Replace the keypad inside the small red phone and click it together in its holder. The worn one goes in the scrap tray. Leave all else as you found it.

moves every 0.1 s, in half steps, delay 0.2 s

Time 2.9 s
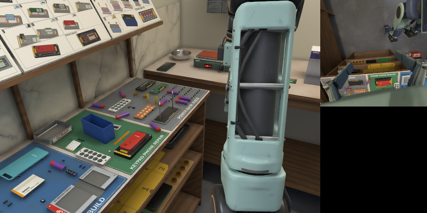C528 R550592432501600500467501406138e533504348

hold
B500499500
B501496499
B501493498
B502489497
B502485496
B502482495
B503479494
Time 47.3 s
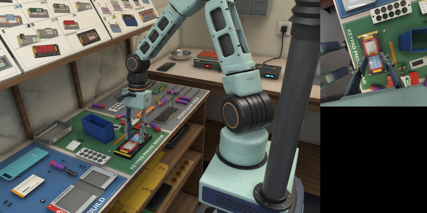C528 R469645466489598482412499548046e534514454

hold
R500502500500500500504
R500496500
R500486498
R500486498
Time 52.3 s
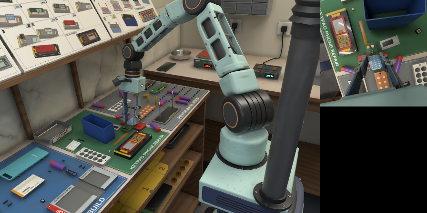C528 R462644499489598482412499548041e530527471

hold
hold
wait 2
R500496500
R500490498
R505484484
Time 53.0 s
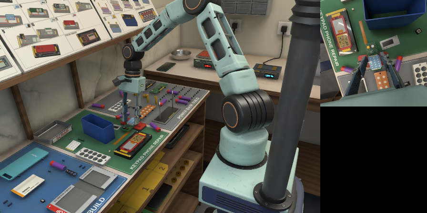C528 R462644499489598482412499548048e530527470

R511482467496500502500
R516486451483500509500e540492503
R519492438465500519497
R524496424456500524500
R523496416456500524500
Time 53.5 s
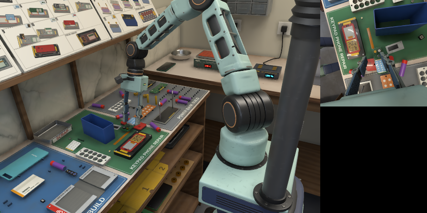C528 R465641488482594470412499548048e538525470

R522498424461500519500
R517500442469500517500
R511502461483500509500
R510504473
R505504484
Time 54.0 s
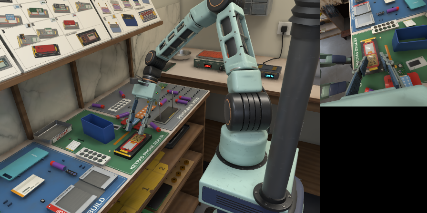C528 R470641471468577445412498548045e550529477

R502504496
R500504502
R500504502
R500504500
hold
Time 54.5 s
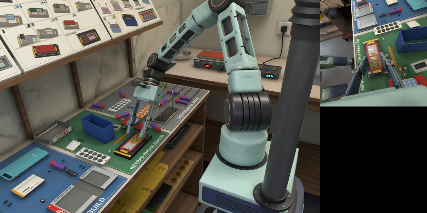C528 R471642469468577444412499548045e551529477

hold
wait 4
R500508500
R500516500
R500516498
R500512498
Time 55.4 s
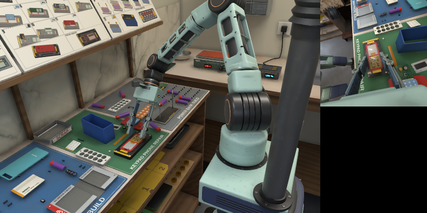C528 R471643469468577444412499548045e550530478

R500506500
hold
hold
R500502502500500500493
hold
hold
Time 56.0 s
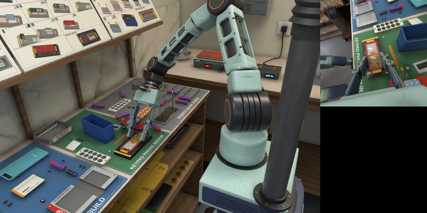C528 R471645469469577444412499548045e550531479

hold
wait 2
R500500500500500500509
R500496500
R500490500
R500486500e510494497
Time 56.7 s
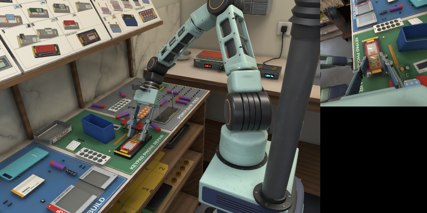C528 R471645469469576444412499548042e550531479

R500486500
R500490500
hold
hold
hold
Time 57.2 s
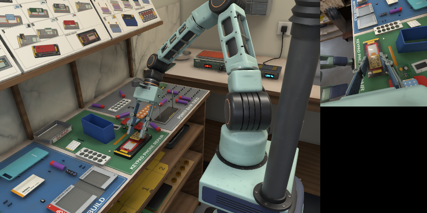C528 R471642469469577444412499548042e551530478

R500484498
R500464496
R501448492
R497442490
R479448494
R458460499500504500500
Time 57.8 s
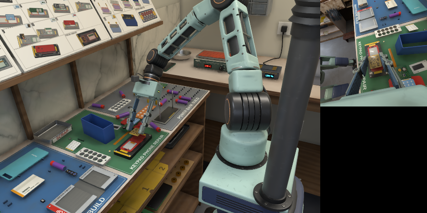C528 R471633468468577444412499548042e552524472

R438474507498522500500
R425484512498544500500
R413490517500556500500e490486481
R405494520500560500500
R400498524500562502500
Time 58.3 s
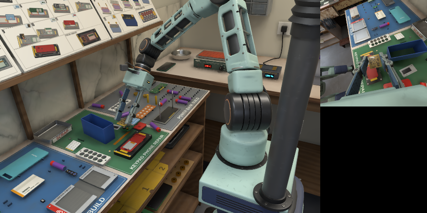C528 R456625469458577452425500566042e548520467

R398502524502560502500
R398506524502560500500
R398508526502560500500
R400512526502556500500
R400516524502552500500
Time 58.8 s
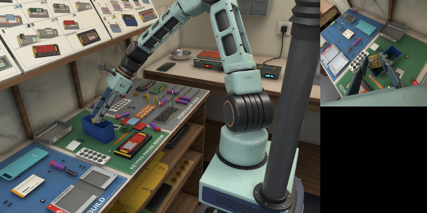C528 R428625475439576481471500596042e534519461

R399522522502544502500
R401526522502536502500
R404532524502536500500
R406536524502538500500
R415536519502536500500
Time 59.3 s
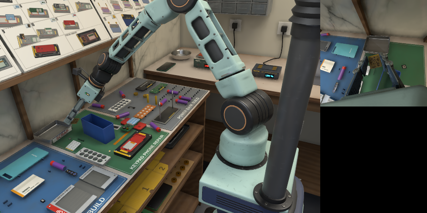C528 R401630481436576507511501599042e508524450

R431532516502532502500
R451524512504520502500
R469518509
R486512505
R496508502
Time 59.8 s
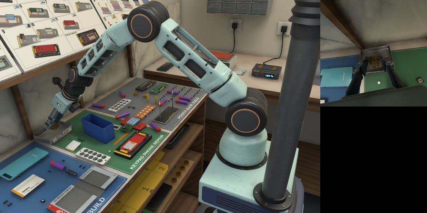C528 R382638485440576523536500593042e487536434

R500504500
R500504500
R500504500
hold
hold
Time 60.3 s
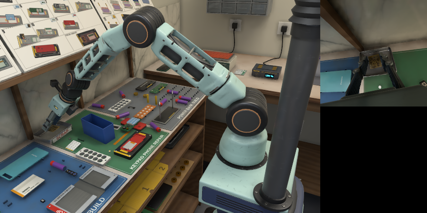C528 R381640486439576524536500593042e487537435

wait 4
R500510500
R500520500
R500526500
R502526500
R500520502
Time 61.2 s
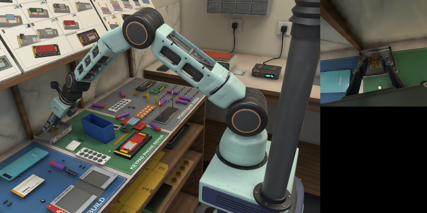C528 R381643486440576524536500593042e486539436

R500514500
hold
R500502500
hold
hold
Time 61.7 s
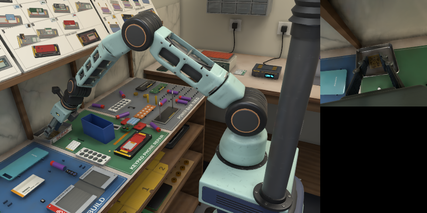C528 R381647486439576524536500593042e485540438

R500500500500502500510
R500500500500502500505
hold
hold
R500500500
hold
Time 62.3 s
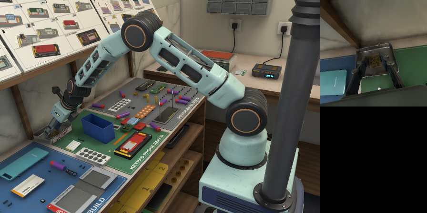C528 R381647486440576524537500593047e485540437

R500498500
R500486500
R502472498
R513470493
R527476486500496500500
R540488477498482500500
R548496468498466500500
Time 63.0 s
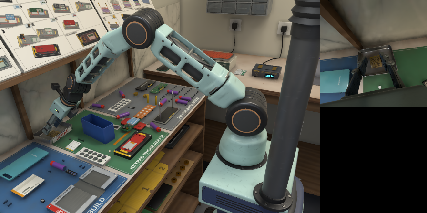C528 R383642485439576524536500593047e489535436

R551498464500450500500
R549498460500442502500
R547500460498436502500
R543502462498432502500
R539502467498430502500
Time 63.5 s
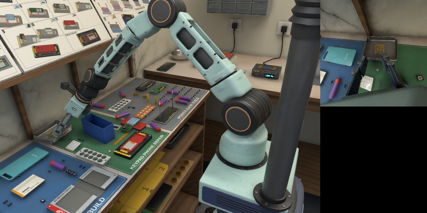C528 R396641475435576500498499600047e509532462

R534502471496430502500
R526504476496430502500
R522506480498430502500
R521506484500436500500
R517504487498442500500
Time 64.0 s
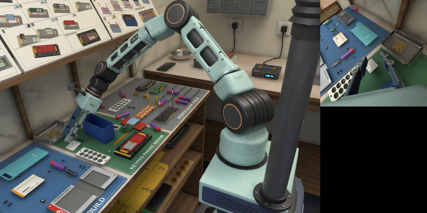C528 R405642467448575460438499579047e513544477

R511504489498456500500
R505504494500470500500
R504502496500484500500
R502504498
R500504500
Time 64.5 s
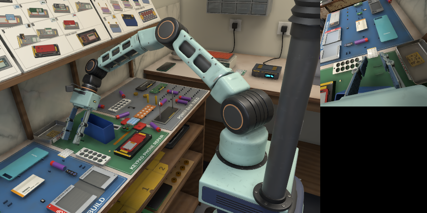C528 R409643464469575442411499546047e506554479

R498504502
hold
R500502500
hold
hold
